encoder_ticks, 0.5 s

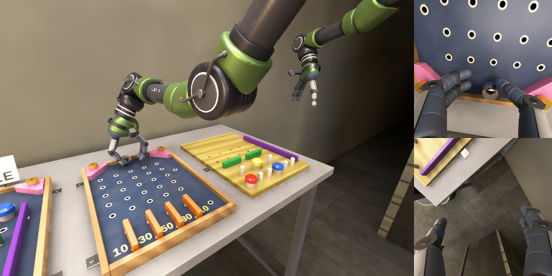R joints -14 73 3 10 -115 15, 686 -52 185, 0 0 -100, 100 0 0, 126, tips 0 -75 146, 12 74 147, -12 74 147. L joints 42 29 64 -35 -86 -99, 472 636 34, 4 -7 -100, -54 84 -8, 40, tips 0 29 145, 12 -28 146, -12 -28 146. Torso joints 723. Base. Camera -129 412 336, 93 -5 -36, -5 -100 0
1889,2883,2080,2160,739,2219,126,0,-75,146,12,74,147,-12,74,147,2522,2374,2772,1651,1066,926,40,0,29,145,12,-28,146,-12,-28,146,723,0,0,2048

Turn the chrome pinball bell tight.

1889,2875,2097,2161,730,2220,126,0,-75,146,12,74,147,-12,74,147,2502,2474,2606,1645,1108,979,31,0,30,146,12,-28,146,-12,-27,146,723,0,0,2048
